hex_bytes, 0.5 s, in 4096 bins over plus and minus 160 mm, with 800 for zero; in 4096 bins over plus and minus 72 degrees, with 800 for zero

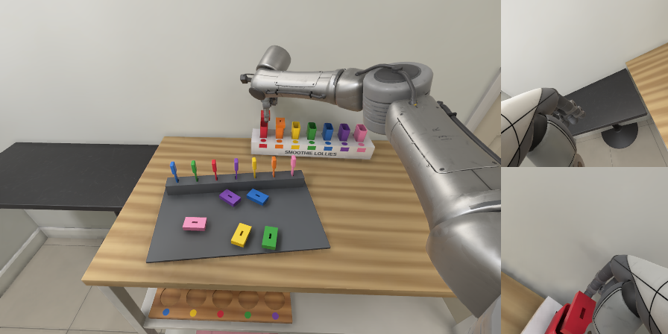R 57 404 800, 0 100 0, 6 0 100, 33, tips 13 16 134, 16 83 135, 6 47 74, -11 44 66. L -493 223 284, 0 100 0, 31 0 -95, 104, tips 9 10 133, 25 -112 135, 7 -113 135, -11 -113 131. Base. Head -18 39. Camera 1350, 0 63 77, 100 0 0

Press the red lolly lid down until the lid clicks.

82C8048798147FD821D258008008008008008008068087C380080F7C3800800800800800800000800800800800800800800800800800800800800800800800800
